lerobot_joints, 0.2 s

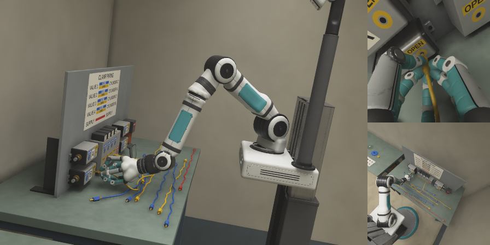R joints -31 48 112 41 -51 165, 688 236 46, 92 -3 -39, -39 -1 -92, 6, tips 0 -21 143, 10 -3 145, 4 5 142, -5 4 143, -10 -4 144. Torso joints 702. Base. Camera 285 1620 565, 9 -98 -19, -98 -12 15
{"j1.pos": -31.5, "j2.pos": 48.5, "j3.pos": 111.7, "j4.pos": 40.8, "j5.pos": -51.0, "j6.pos": 165.0, "grip.pos": 4, "thumb_x.pos": 0.0, "thumb_y.pos": -20.6, "thumb_z.pos": 142.6, "index_x.pos": 9.5, "index_y.pos": -3.1, "index_z.pos": 144.8, "middle_x.pos": 4.0, "middle_y.pos": 4.5, "middle_z.pos": 142.1, "ring_x.pos": -5.1, "ring_y.pos": 3.8, "ring_z.pos": 142.9, "little_x.pos": -10.1, "little_y.pos": -4.2, "little_z.pos": 144.2, "t1.pos": 701.8, "forward.pos": 0.0, "left.pos": 0.0, "turn_left.pos": 0.0}

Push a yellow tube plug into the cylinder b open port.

{"j1.pos": -31.3, "j2.pos": 48.8, "j3.pos": 111.1, "j4.pos": 40.6, "j5.pos": -50.8, "j6.pos": 164.9, "grip.pos": 15, "thumb_x.pos": 0.0, "thumb_y.pos": 2.3, "thumb_z.pos": 126.7, "index_x.pos": -28.5, "index_y.pos": 9.0, "index_z.pos": 106.7, "middle_x.pos": -16.3, "middle_y.pos": -22.2, "middle_z.pos": 109.4, "ring_x.pos": 17.5, "ring_y.pos": -24.1, "ring_z.pos": 107.2, "little_x.pos": 25.8, "little_y.pos": 8.8, "little_z.pos": 108.2, "t1.pos": 701.8, "forward.pos": 0.0, "left.pos": 0.0, "turn_left.pos": 0.0}
